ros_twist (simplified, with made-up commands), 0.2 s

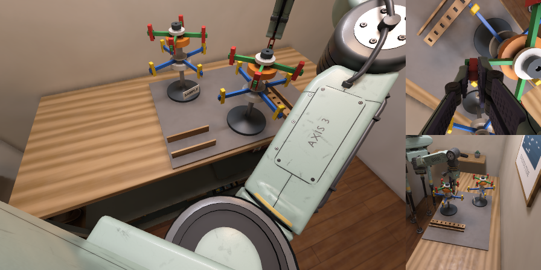R 816 -5 321, -5 1 -100, -99 10 5, 12. Base. Camera 225 24 537, 56 19 -81, 33 -95 0

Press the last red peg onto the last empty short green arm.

twist: {linear: {x: 0.011, y: -0.001, z: -0.050}, angular: {x: 0.02, y: 0.33, z: 0.00}}
gripper: {position: 0.000}
cmd_vel: {linear: {x: 0.000, y: 0.000}, angular: {z: 0.00}}
